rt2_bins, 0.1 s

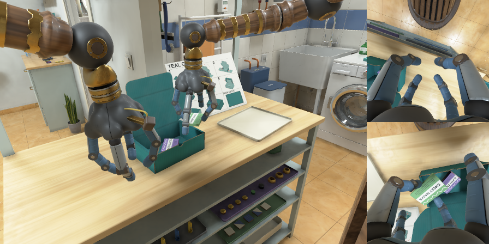R 579 -147 1003, 0 0 -100, 78 63 0, 53, tips 0 -35 179, 120 0 176, 0 37 179, -117 0 177. L 400 178 1036, 1 -14 -99, -89 45 -7, 55, tips 0 37 179, 37 0 179, 0 -38 179, -37 0 179. Base. Camera -68 329 1377, 75 -49 -44, -57 -82 -4

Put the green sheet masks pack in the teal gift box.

0 128 147 126 128 127 139 205 128 128 128 128 128 128 128 128 128 128 128 128 128 128 128 128 128 128 183 128 128 128 128 128 128 128 128 128 128 128 128 128 128 128
